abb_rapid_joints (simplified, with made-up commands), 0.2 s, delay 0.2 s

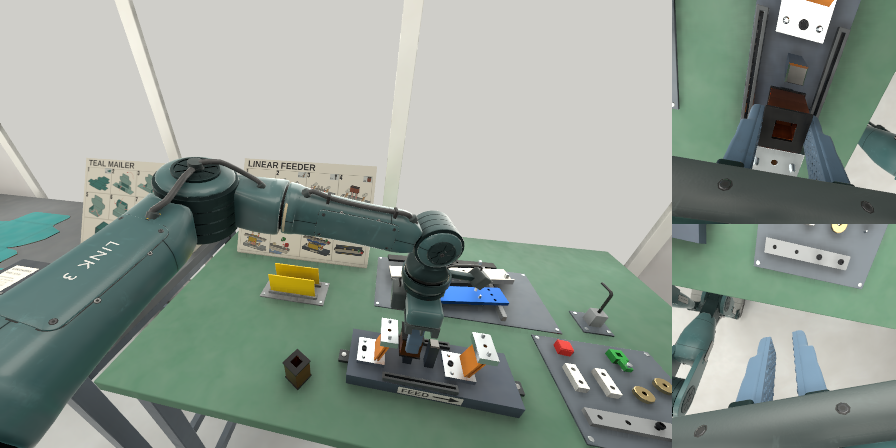R joints 107 89 -86 118 -79 108 6, 325 -409 232, -1 1 -100, 42 -91 -1, 18. L joints 98 4 -104 86 99 -77 -9, 428 -57 106, 1 -1 -100, -100 -1 -1, 36. Torso joints 381. Base. Head 11 31. Camera 118 18 512, 84 17 -52, 20 -98 0
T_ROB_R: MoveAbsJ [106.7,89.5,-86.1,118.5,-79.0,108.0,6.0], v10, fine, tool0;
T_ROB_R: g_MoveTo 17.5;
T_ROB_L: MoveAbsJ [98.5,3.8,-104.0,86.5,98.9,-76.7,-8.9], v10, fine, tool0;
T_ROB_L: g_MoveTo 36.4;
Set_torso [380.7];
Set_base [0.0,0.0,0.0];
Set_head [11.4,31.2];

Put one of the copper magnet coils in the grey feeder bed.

T_ROB_R: MoveAbsJ [106.7,89.5,-86.1,118.5,-79.0,107.9,6.0], v10, fine, tool0;
T_ROB_L: MoveAbsJ [97.9,3.7,-105.2,86.5,98.4,-75.4,-8.8], v30, fine, tool0;
T_ROB_L: g_MoveTo 25.7;
Set_base [0.1,0.0,0.0];
